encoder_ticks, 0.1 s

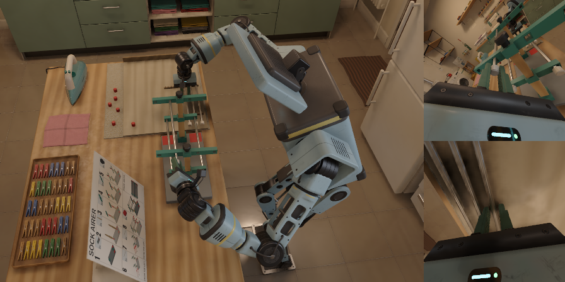R joints 118 75 -113 95 -91 69 -72, 455 -496 22, 0 0 -100, 100 3 0, 21. L joints 61 33 -15 104 -73 67 -101, 530 130 271, 18 -98 -12, -57 0 -82, 17. Torso joints 418. Base. Camera 532 995 1384, -9 -65 -76, -99 12 2
3388,2900,765,3124,1014,2838,1229,21,2742,2421,1872,3229,1220,2806,901,17,418,0,0,2048

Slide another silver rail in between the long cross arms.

3388,2900,765,3124,1014,2838,1229,21,2745,2416,1866,3230,1214,2800,904,0,418,0,0,2048
